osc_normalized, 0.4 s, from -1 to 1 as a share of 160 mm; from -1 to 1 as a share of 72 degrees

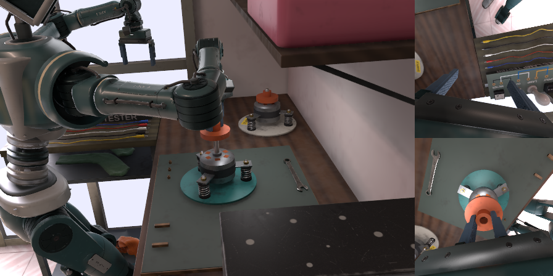R 371 -319 1008, 0 -1 -100, -100 -2 0, 30. L 474 204 1082, 0 0 -100, -45 89 0, 110. Base. Camera -297 -1071 1455, 58 69 -44, 74 -67 -6

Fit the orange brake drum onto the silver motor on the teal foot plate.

[0.007, 0.002, -0.058, 0.003, -0.006, 0.000, 0.97, 0.000, 0.000, 0.000, 0.000, 0.000, 0.000, -1.00, 0.000, 0.000, 0.000]
